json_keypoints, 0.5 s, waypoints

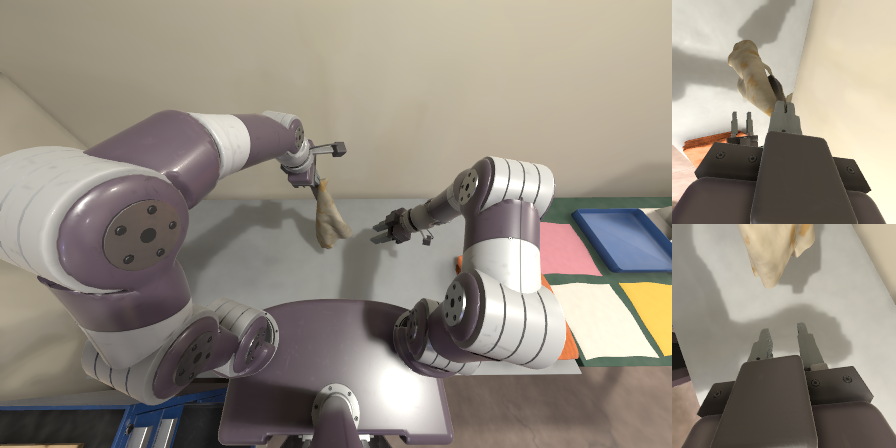R 387 -137 1032, 15 59 -79, 97 -25 -1, 38. L 434 59 1244, 40 -15 -90, 91 -4 41, 2. Base. Head 0 57. Camera 12 -1 1682, 54 0 -84, 0 -100 0
{"right": {"points": [370.0, -208.4, 1127.1, 359.5, -130.3, 1032.1, 415.4, -144.6, 1031.7]}, "left": {"points": [386.2, 76.8, 1351.9, 444.6, 58.3, 1248.1, 424.3, 59.3, 1238.9]}, "base": [0.0, 0.0, 0.000], "head": [0.000, 1.000]}

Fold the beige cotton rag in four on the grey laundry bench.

{"right": {"points": [369.4, -209.2, 1127.1, 358.9, -131.0, 1032.2, 414.9, -145.2, 1031.8]}, "left": {"points": [386.5, 77.2, 1352.0, 445.9, 58.0, 1248.9, 423.7, 59.1, 1238.8]}}
